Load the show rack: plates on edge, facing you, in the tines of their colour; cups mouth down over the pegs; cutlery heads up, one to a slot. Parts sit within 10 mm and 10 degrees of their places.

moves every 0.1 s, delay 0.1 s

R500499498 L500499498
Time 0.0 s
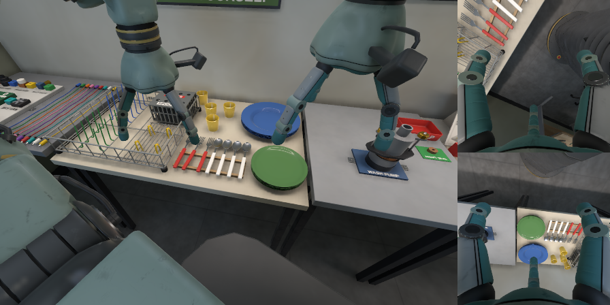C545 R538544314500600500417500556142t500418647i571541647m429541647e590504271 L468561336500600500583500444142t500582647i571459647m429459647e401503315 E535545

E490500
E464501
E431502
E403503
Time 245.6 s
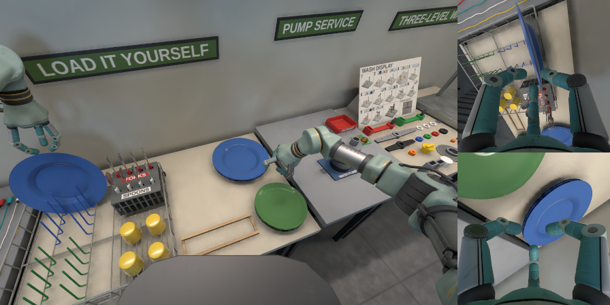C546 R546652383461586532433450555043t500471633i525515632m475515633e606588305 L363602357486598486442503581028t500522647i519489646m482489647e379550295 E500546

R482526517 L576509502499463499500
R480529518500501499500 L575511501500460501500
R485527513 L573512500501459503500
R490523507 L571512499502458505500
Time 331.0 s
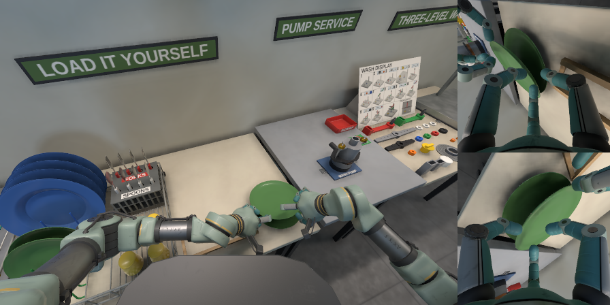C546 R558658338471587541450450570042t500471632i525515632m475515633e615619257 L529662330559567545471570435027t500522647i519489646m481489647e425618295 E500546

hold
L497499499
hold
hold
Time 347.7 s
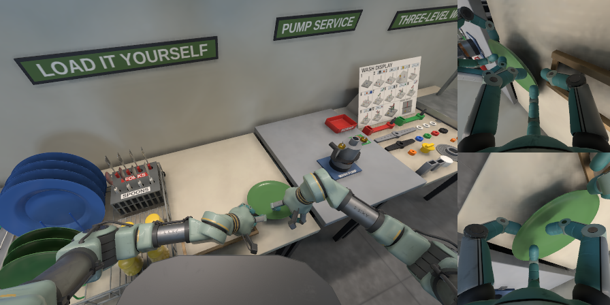C546 R554667341485596521444474578043t500470633i525515632m475515633e611613277 L526666332558568545468570436028t500522647i519489646m481489646e423622290 E500546

hold
hold
hold
L498499500
R498498500 L497499500
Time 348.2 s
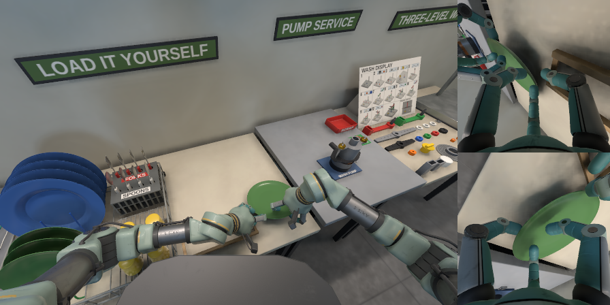C546 R554667341485596521444474578042t500471633i525515632m475515633e612613278 L526667333557567546469570436028t500522647i519489646m481489646e424622290 E500546

hold
Rt500500499
hold
hold
L506498506500500501500
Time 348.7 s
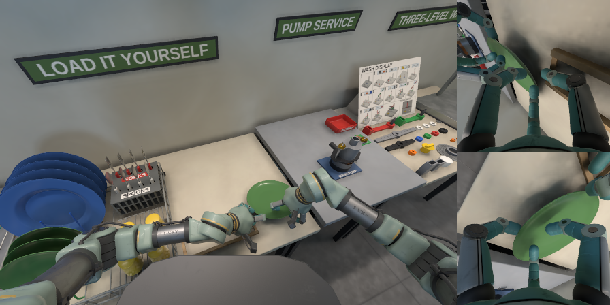C546 R554667341485596521444474578043t500471632i525515632m475515633e611613278 L525667333557567546469570436028t500522647i519489646m481489646e423622290 E500546

Rt500501500 L512498513500500502500
L516500518
L516503518
L515505515
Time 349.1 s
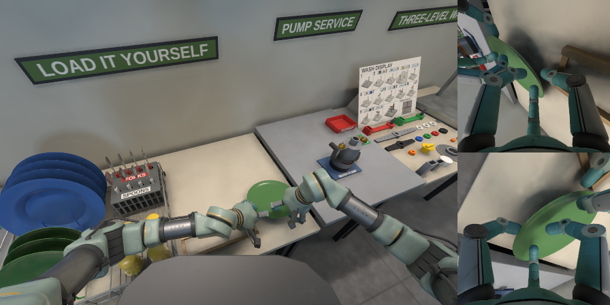C546 R554667341485596521444474578043t500470633i525515632m475515633e611613278 L528667337556568546468570436028t500522647i519489646m481489646e427621292 E500546

L513506513
L509504509
Li500499501
Ri502500501
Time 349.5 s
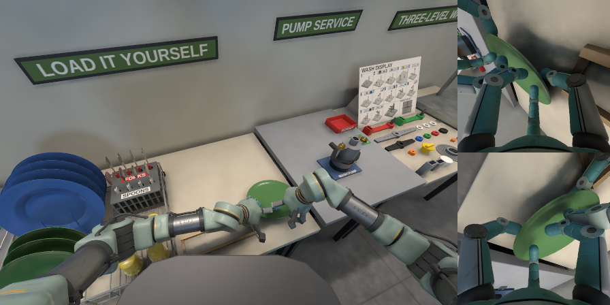C546 R554667342485596522444474579041t500471633i523515632m475515633e611613278 L533669342556569546468570436027t500522647i518491646m481489646e432621294 E500546

R498498498i504500501 Li501497501
Li502496501
Ri505500501
Ri506500501
Li502495501
Ri506500502
Ri506500502 Li503495501
L500499500t500494500i496500501m504502501
Ri506500501 L500500500500500501500i496501500m504502500
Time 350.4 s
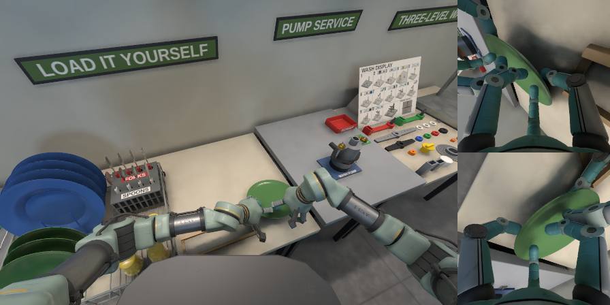C546 R555667342485596522444473579042t500471633i524514633m475515633e612612278 L533669342557568546468570436026t500522647i518491646m481489646e433621295 E500546

Ri506501501 L500501500t500494500i496502500m504502500
L499501499t500500499i496502500m505503500
L499501498i496502500
Ri502500500 Li496501500m505503500
